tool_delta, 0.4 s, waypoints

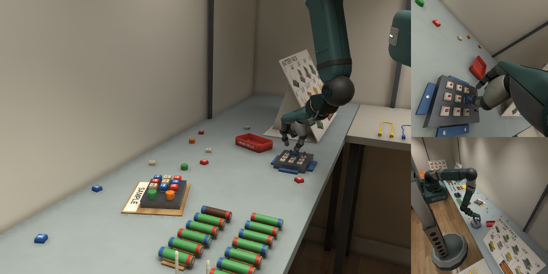R 254 374 1067, 4 97 23, -60 -16 79, 10, tips 14 30 123, 15 66 126, 7 43 74. Base. Camera 426, 0 31 95, 100 -1 0

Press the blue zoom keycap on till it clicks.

R500503495499500500504t502496502i500499500m500500500 B500500500
